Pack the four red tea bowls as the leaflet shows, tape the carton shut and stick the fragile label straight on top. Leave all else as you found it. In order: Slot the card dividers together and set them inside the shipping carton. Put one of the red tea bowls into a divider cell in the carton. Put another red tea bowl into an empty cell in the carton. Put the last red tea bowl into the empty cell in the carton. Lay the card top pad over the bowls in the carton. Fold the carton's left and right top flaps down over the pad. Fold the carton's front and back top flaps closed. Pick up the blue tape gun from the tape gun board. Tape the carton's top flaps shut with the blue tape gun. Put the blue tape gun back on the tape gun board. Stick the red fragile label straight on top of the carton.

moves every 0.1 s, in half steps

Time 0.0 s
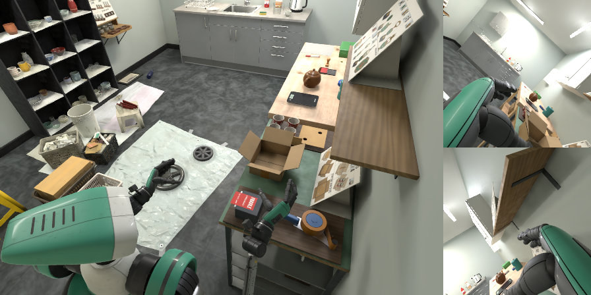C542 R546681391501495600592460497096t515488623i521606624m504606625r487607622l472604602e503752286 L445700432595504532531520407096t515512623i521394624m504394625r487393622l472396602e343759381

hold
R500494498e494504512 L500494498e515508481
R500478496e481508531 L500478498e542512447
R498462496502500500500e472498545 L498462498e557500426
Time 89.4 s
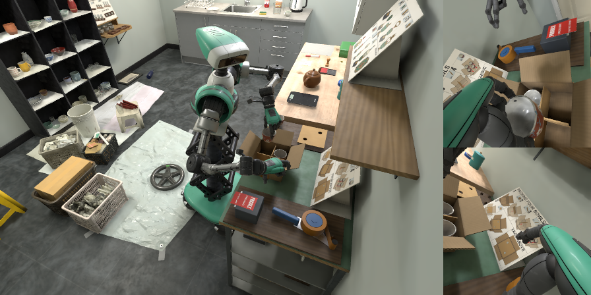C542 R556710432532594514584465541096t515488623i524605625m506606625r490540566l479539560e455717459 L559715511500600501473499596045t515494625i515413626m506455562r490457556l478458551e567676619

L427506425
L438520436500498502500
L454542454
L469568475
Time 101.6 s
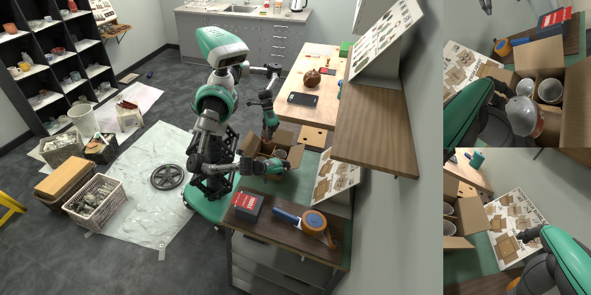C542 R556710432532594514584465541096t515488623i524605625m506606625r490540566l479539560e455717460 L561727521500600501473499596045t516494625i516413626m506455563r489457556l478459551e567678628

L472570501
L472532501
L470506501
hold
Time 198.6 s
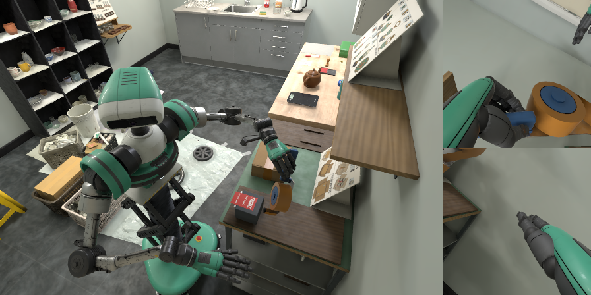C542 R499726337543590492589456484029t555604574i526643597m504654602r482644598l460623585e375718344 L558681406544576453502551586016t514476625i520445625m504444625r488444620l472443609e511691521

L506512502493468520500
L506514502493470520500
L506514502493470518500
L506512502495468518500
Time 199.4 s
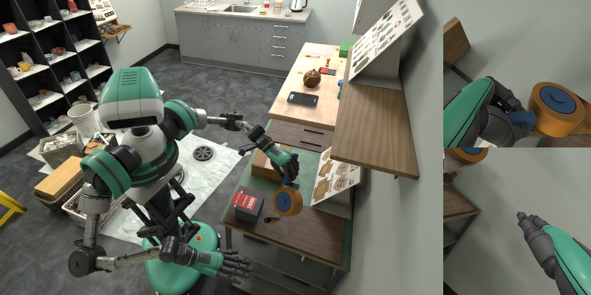C542 R499726337543590492589456484029t555604574i526643597m504654602r482644598l460623585e375718344 L562689407540585467450551570016t514476625i520445625m504444625r488444620l472443609e511696515

L508514502493468518500
L508514502493468518500
L508516502493470518500
L508516504491470516500
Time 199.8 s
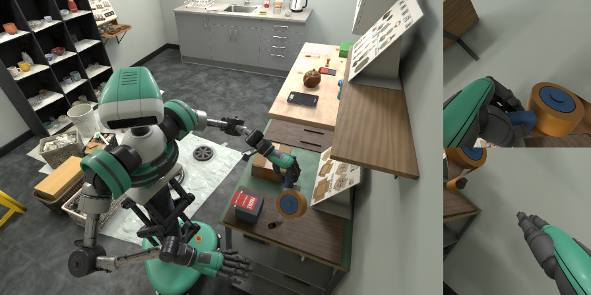C542 R499726337543590492589456484029t555604574i526643597m504654602r482644598l460623585e375718344 L564693407535589473429545554016t515475625i520444625m504444625r488444619l473444609e512700509

L508516504491470516500t502462485l500503499
L506518502491470516500
L508520502489470516500
L508520504490470514500e501508476
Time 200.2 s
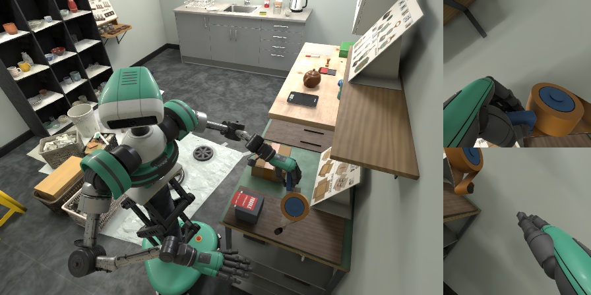C542 R499726337543590492589456484029t555604574i526643597m504654602r482644598l460623585e375718344 L566698408530592475414538534016t515475625i520444625m504444625r488444619l473444609e512702503

L508520504488470514500
L508522506488470512500
L508524506488470512500
L508526504486470511500
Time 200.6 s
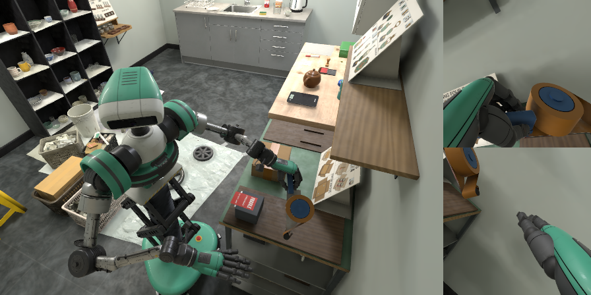C542 R499726337543590492589456484029t555604574i526643597m504654602r482644598l460623585e375718344 L569703408527593474405531510016t516475625i520444625m504444625r488444619l473445609e511705498

L508530504484470509500i499522489m500504498r501504499
L508532504484472505500
L508534506482472503500
L506538506480472501500t500462484i497520490
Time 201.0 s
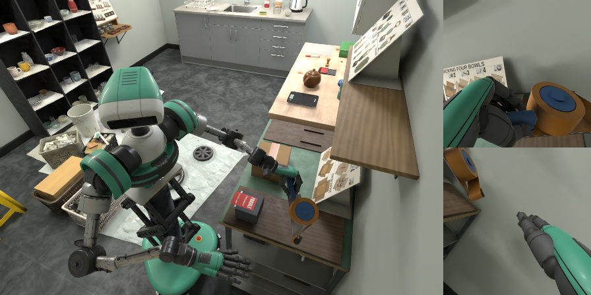C542 R499726337543590492589456484029t555604574i526643597m504654602r482644598l460623585e375718344 L571711409528591469404525487016t516475625i523444625m504444625r489444620l473444609e509710495

L506542508478470499500
L506546506476470495500e480526497
L508548506476472493500t499463485i500524488e480526497
L508548506476472495500e478528493
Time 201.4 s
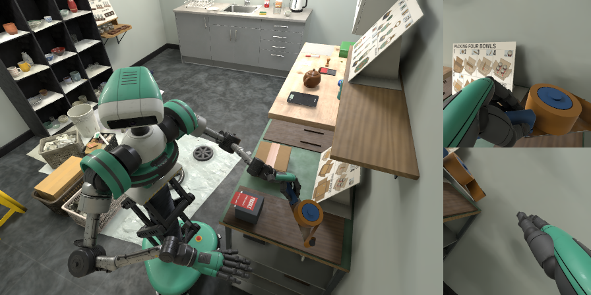C542 R499726337543590492589456485029t555604574i526643597m504654602r482644598l460623585e375718345 L574721409537585462410522462016t516474624i519442626m504443625r489445620l473445609e505715495

L506550506476472495500e478530489
L506546504476470493500e477528485
L506548504476470495500e477526481
L506548504476472495500e477522481
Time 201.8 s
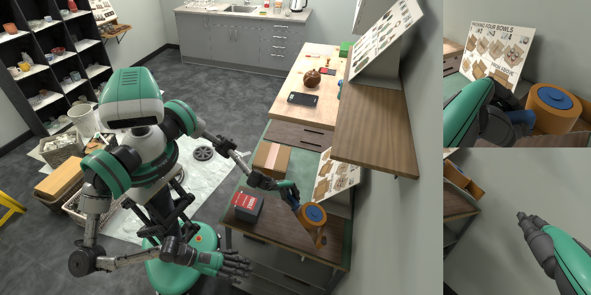C542 R499726337543590492589456484029t555604574i526643597m504654602r482644598l460623585e375718344 L576732410548577457421516441016t516474624i520443626m504443625r489445620l473445609e500722492

L506550506476472495500e477522479
L506548506474470493500e479520475
L506548506476472493500
L506548504478474493500
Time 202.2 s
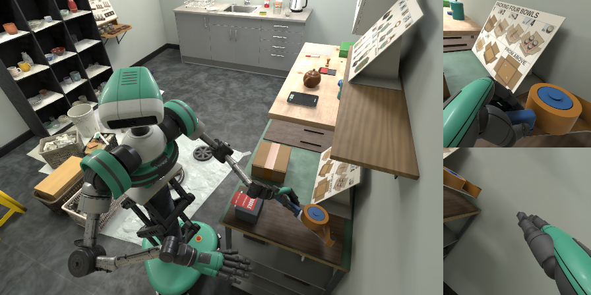C542 R499726337543590492589456484029t555604574i526643597m504654602r482644598l460623585e375718344 L579743411559567456436506424016t516474624i520443626m504443625r489445620l473445609e495726488

L504550502482478495500t498464485
L500552502488484498500
L500548502492492498500
L498542502
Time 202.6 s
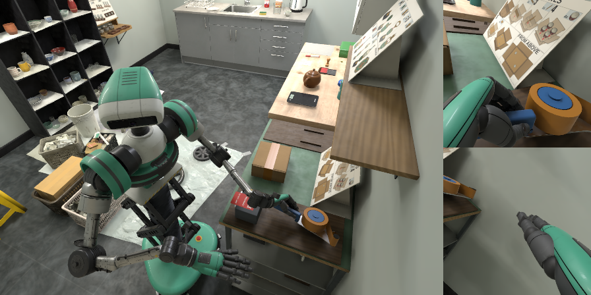C542 R499726337543590492589456484029t555604574i526643597m504654602r482644598l460623585e375718344 L580754411565563457445500416016t516474624i520443626m504443625r489445620l473445609e491729484

L496534502
L496526504
L498516502500500498500t498481495i500513495m500502499r500502499l501501500
L498514504t500499500i500499500m500500501r500501500l500501500
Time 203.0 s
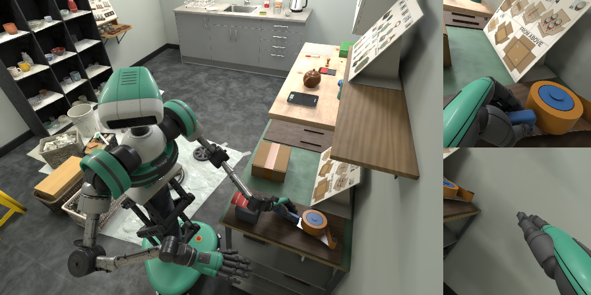C542 R499726337543590492589456484029t555604574i526643597m504654602r482644598l460623585e375718345 L580760410566562457445500416017t515476625i520444625m504444625r489444620l473444609e490729483

Lt501499500i500497501m500498501r500499500l500499500
Lt502499499i500496501r500498500l500498500
Lt501499499i500496500m500497499r500498500
Lt501500499i500496500m500497499r500497500l500498500
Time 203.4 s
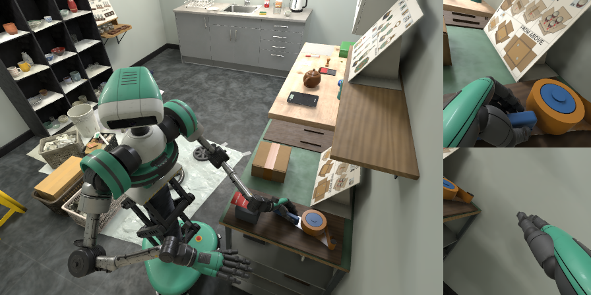C542 R499726337543590492589456484029t555604574i526643597m504654602r482644598l460623585e375718344 L580761411565562457445500416023t516479625i520441626m504442626r489442620l473443609e490729483

Lt500502499i500490500m500490500r500491501l499489500
Lt500506499i500486500m500486500r500486501l499482500
Lt500509500i501486500m500486500
Lt500505500m500491500r499489501l499490500
